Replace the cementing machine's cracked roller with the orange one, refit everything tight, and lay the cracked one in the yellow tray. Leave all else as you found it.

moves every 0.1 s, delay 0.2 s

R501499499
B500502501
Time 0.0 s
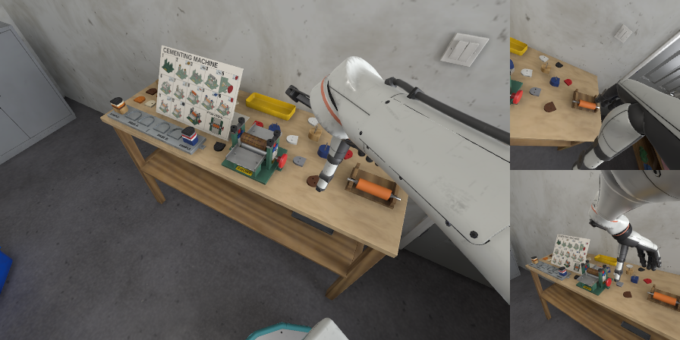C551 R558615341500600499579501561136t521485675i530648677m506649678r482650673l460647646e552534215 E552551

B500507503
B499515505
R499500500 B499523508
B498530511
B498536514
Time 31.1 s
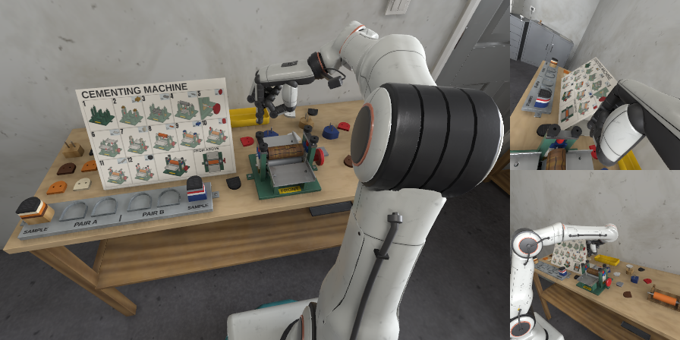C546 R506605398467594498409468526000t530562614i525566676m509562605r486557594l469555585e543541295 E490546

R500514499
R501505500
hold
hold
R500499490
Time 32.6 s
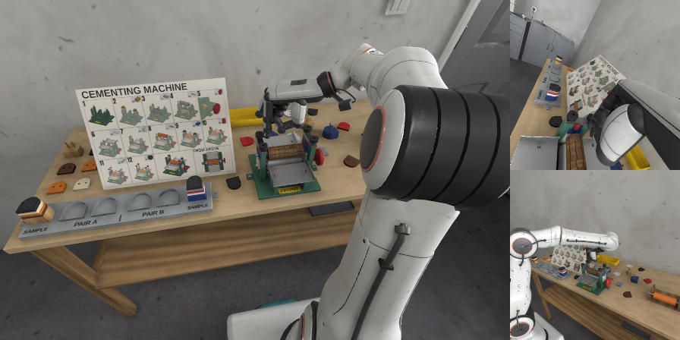C546 R513612393465594498409467526000t530563614i525566676m509562605r486557594l469555585e543540290 E490546

R478500502
R480499490501500500500
R485499480i499504501
R497499475
R509499476
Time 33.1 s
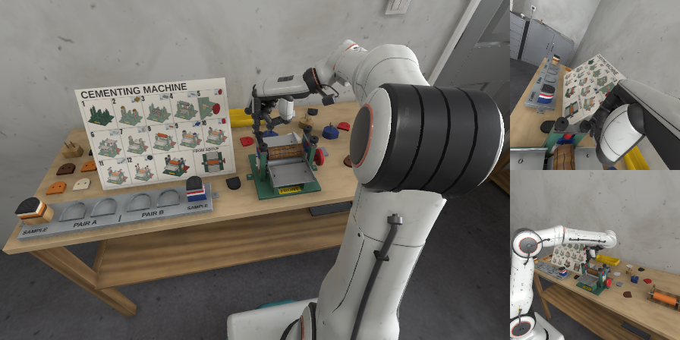C546 R505612395466594498409468525000t530563614i524570677m509562605r486557594l469555585e542541294 E490546

R519499486
R524499497
R522499509
R517499520
R504500524i500503501
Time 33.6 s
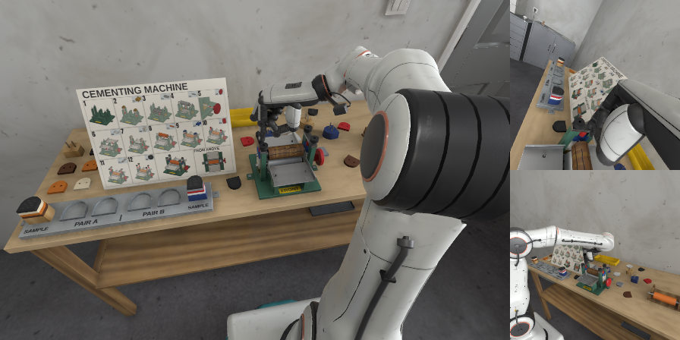C546 R511612388465594498409467526000t530563614i525566676m509562605r486557594l469555585e542539287 E490546

R492500521
R482499511
R478499501i499502501
R480499489i499503501
R485499480i499504501
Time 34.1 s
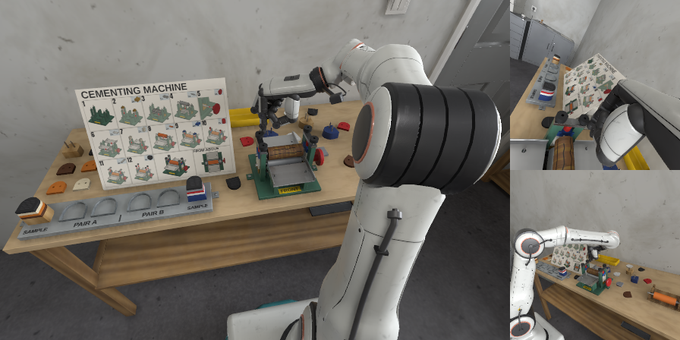C546 R509612397466594498409468525000t530562614i525564676m509562605r486557594l469555585e544542296 E490546

R497499475
R508499477i500498500
R518499485i501493498
R523499496i501492498
R522499509i501493498
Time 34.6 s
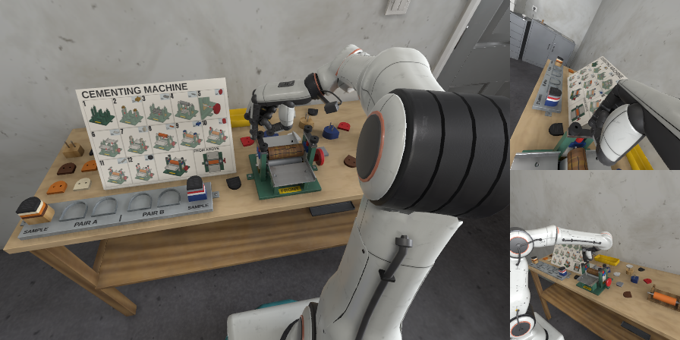C546 R506612388466594499409467526000t530563614i523575679m509562605r486557594l469555585e542539287 E490546

R517499520i500496499
R505500525
R492500521
R482499511
R479499501i500502501
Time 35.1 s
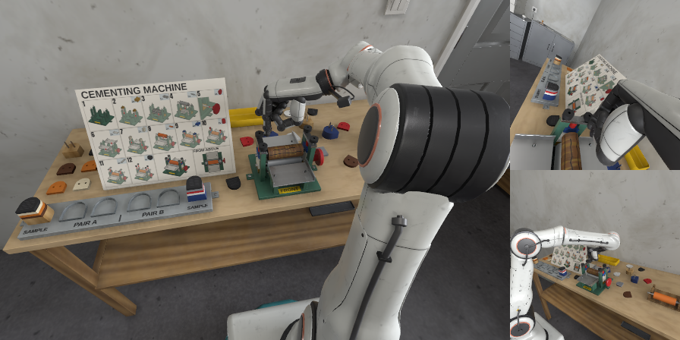C546 R512612395466594498409467526000t530563614i525565676m509562605r486557594l469555585e544541293 E490546

R480498489i500502501
R485499480i499504501
R496499475
R509499477
R518498485i500501500
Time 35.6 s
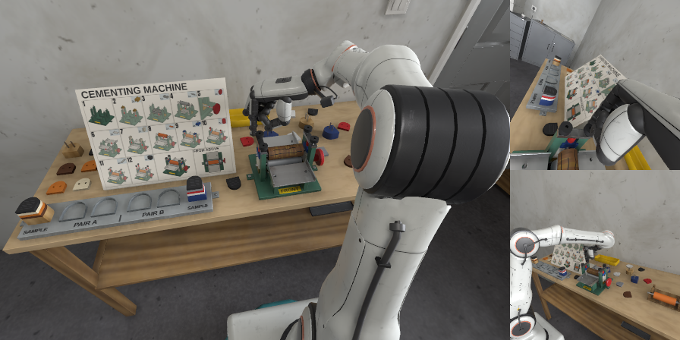C546 R504612392466594498409468525000t530563614i524571678m509562605r486557594l469555585e542540292 E490546

R523499495i500497499
R522499508i501493498
R519499520i501488497
R509499529i500492498
R498499533i499495498
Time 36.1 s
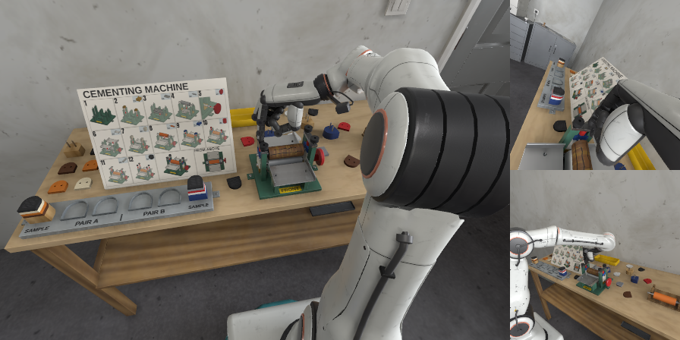C546 R511612388465594497409467525000t530563614i525572678m509562605r486557594l469555585e543539289 E490546

R478502515i500499500
R470501503i500501500
R478499498
Ri499504501
hold
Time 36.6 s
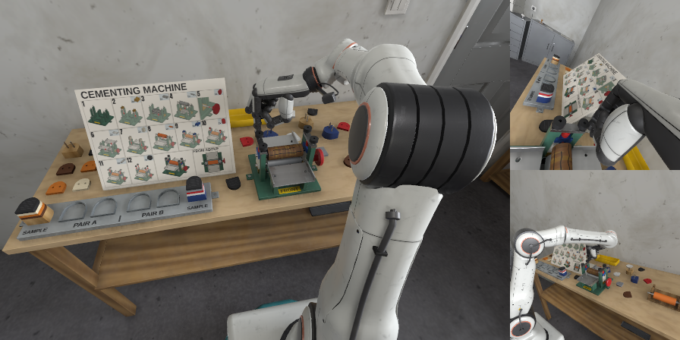C546 R504613397466594497409468525000t530563614i525564675m509562605r486557594l469555585e543542296 E490546

Ri500502501
R500499497
R499499490
R500498481
R505497477
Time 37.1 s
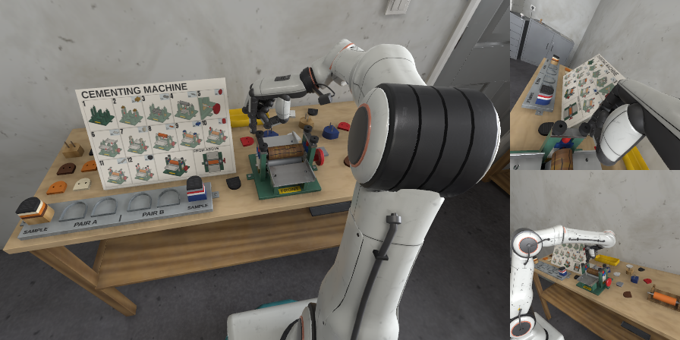C546 R504612396466594498409468526000t530563614i525568677m509562605r486557594l469555585e542541294 E490546

R511498478i500499500
R519499487i500497499
R523499497i500496499
R522500509i500494498
R517500520
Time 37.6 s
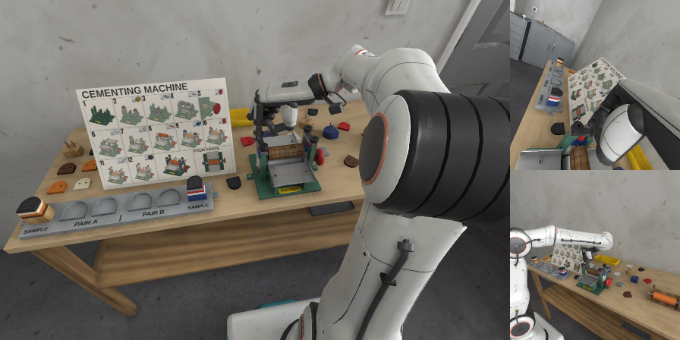C546 R508612388465594499409467526000t530563614i524570678m509562605r486557594l469555585e542538286 E490546

R506500528
R497498526i500502501
R495488514
R496478500
R492480481
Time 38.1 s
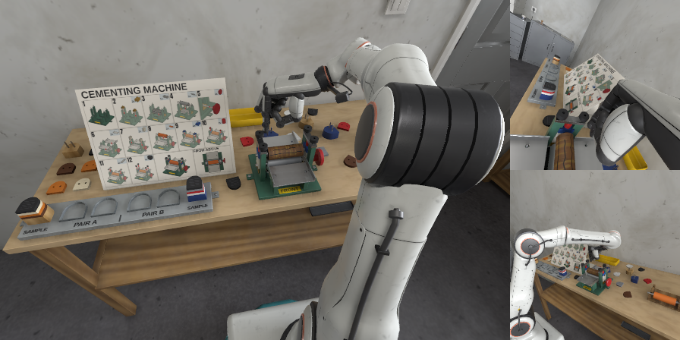C546 R512611398466594497409468526000t530563614i525567677m509562605r486557594l469555585e544542296 E490546

R487490468
R485503466
R488511472
R494518484
R499518495
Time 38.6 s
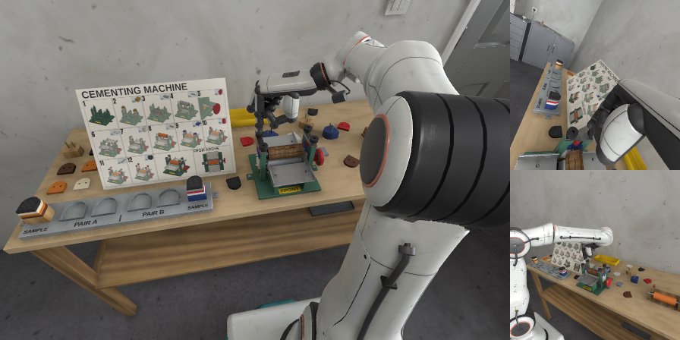C546 R507606386466594499409468526000t530563614i525567676m509562605r486557594l469555585e541538285 E490546

R500512499
hold
hold
R501499500
R501499498
R501499490
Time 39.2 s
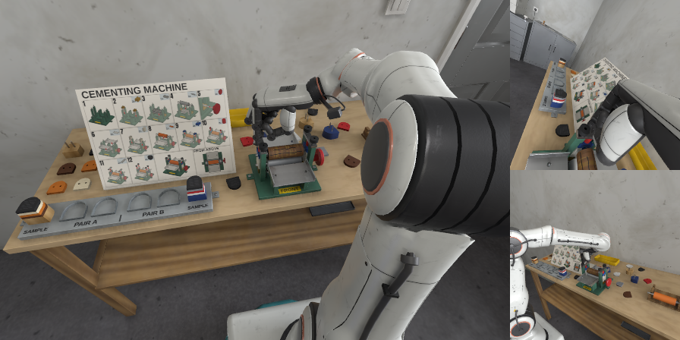C546 R506612384466594498409467526000t530563614i525567676m509562605r486557594l469555585e541538283 E490546

R502499482
R506499478499500500500
R512500479
R520500486
R524500497i500495498
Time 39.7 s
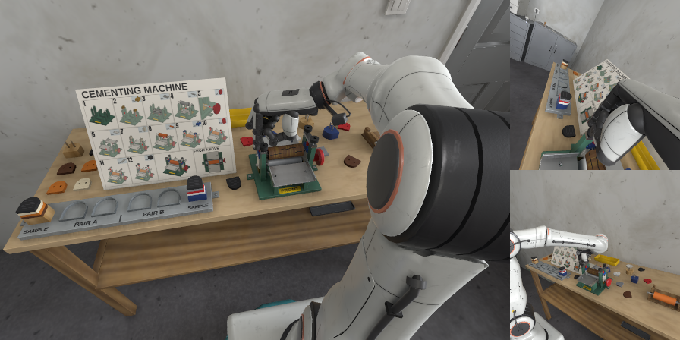C546 R508612376466594498409467526000t530563614i524572678m509562605r486557594l469555585e540536276 E490546

R522500510i500495498
R516500520
R503500522
R492500520i500502501
R482499511
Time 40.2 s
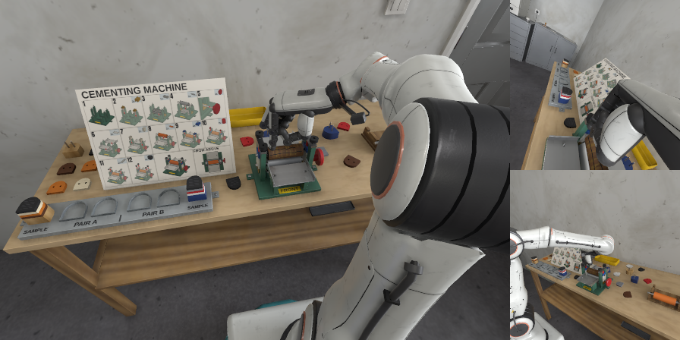C546 R516612380465594498409467526000t530562614i525564676m509562605r486557594l469555585e542537280 E490546

R478499502501500500500
R480498490i499503501
R485499479
R496499473i500501500
R508499476i500497499
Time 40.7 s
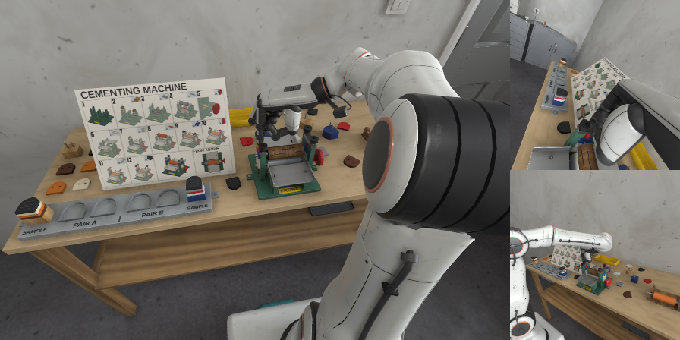C546 R508612382466594497409468525000t530563614i524571678m509562605r486557594l469555585e541538283 E490546

R519500486i501495499
R524500497
R522500509i501495498
R516499520i500496499
R504500524i500499500
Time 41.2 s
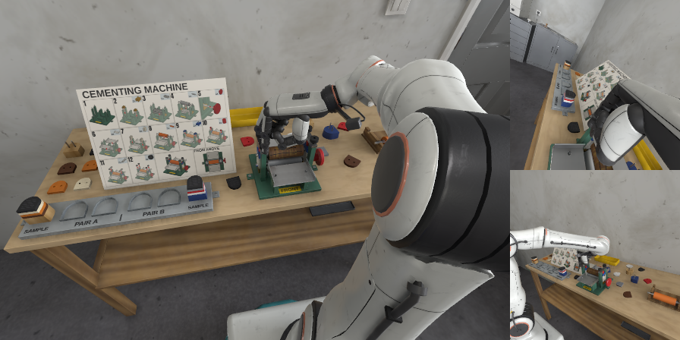C546 R514612375465594498409467526000t530563614i525568677m509562605r486557594l469555585e541536276 E490546

R492500520i499500500
R482499511i500501500
R478499502
R480498490
R485499479i499503501
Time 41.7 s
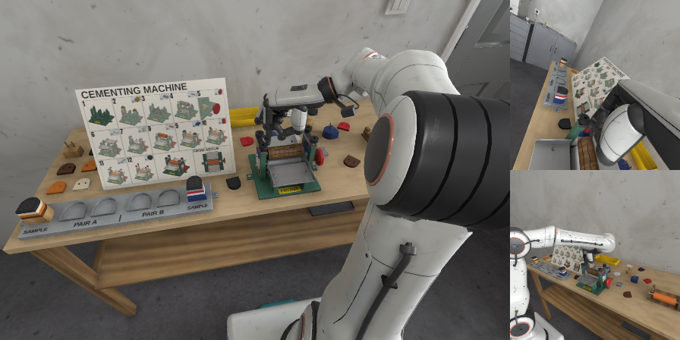C546 R511612384466594497409468525000t530562614i525564675m509562605r486557594l469555585e542538285 E490546

R495499472i499503501
R508499474
R520499485i500497499
R524500496i501495498
R522500509i501495498
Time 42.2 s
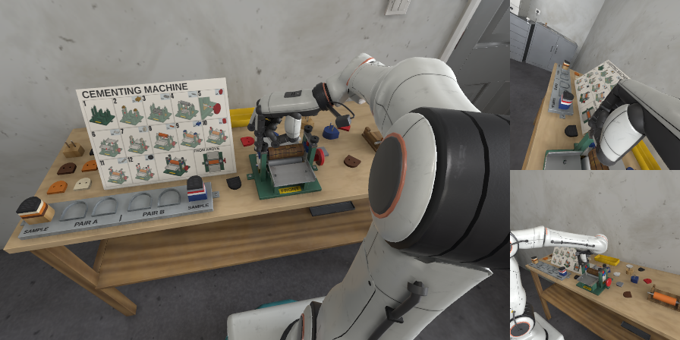C546 R509612375466594498409467526000t530563614i524572678m509562605r486557594l469555585e540536276 E490546

R517500520
R504500522
R492499519
R482499511
R478499502
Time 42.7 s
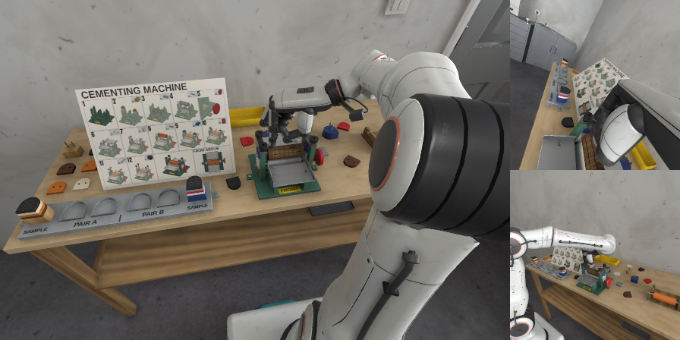C546 R515612382465594497409467526000t530562614i525565676m509562605r486557594l469555585e542538282 E490546

R480498490
R485498479i499503501
R495499472i499503501
R509500474i500500501
R520500485i500497499
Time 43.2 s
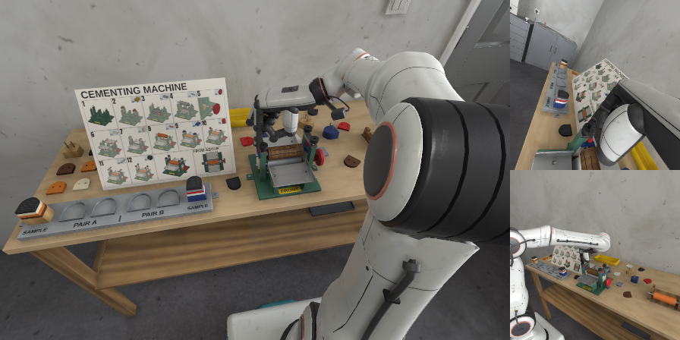C546 R507612379466594497409468525000t530563614i524571678m509562605r486557594l469555585e541537281 E490546

R524499496i501494498
R523499509i501493498
R517499520
R503500522
R490500519i500501500
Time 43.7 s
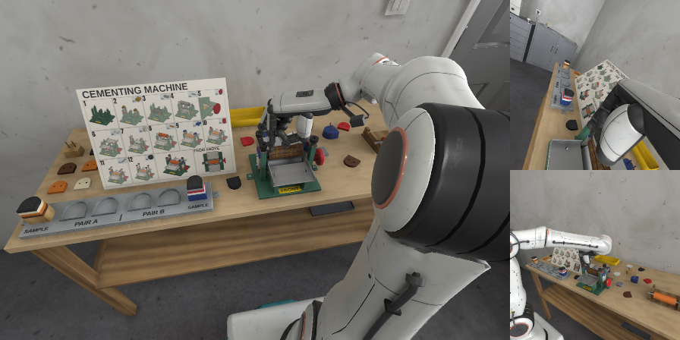C546 R516612377465594498409467526000t530563614i525566676m509562605r486557594l469555585e541537278 E490546

R477500512i500501500
R470501503
R477500499
R490499497
hold
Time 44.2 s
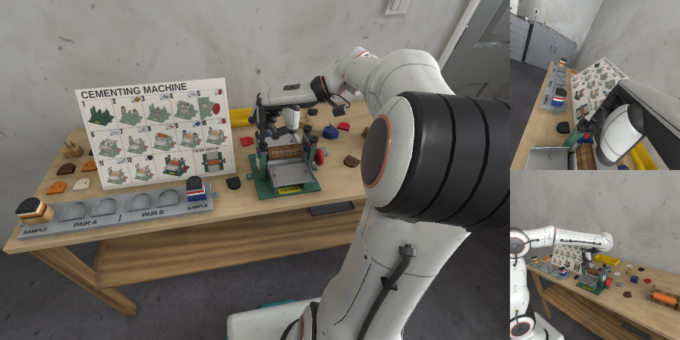C546 R507612384466594496409468525000t530562614i525565676m509562605r486557594l469555585e542538284 E490546

hold
R501499489
R502498480i499502501
R506498476i499503501
R512499478
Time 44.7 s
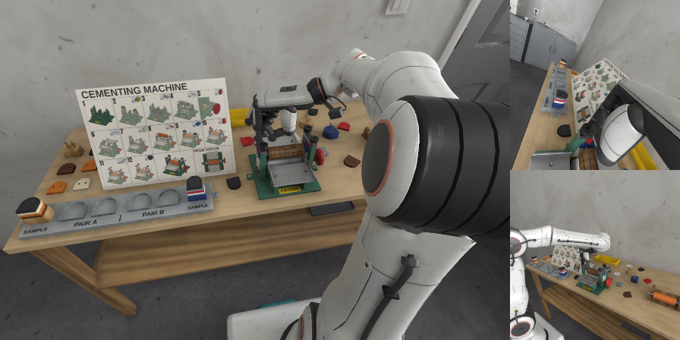C546 R506612381466594498409467526000t530562614i525567677m509562605r486557594l469555585e541538282 E490546

R519499486
R524499497i501496499
R522499510
R516499521500500500500i500495498
R504500526i500498499
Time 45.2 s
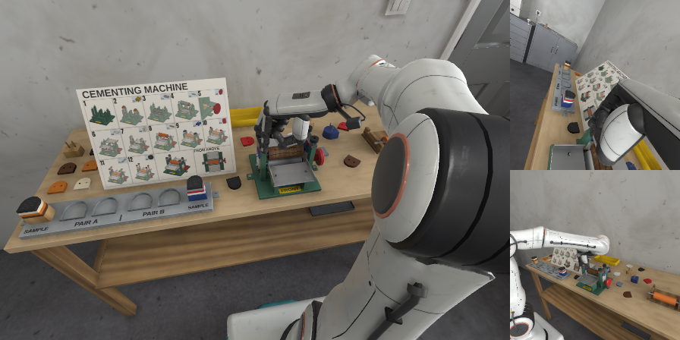C546 R514612374465594498409467526000t530563614i525571678m509562605r486557594l469555585e541536276 E490546

R492500521
R483499511i500501501
R478499502
R479498490
R484499480i499506502
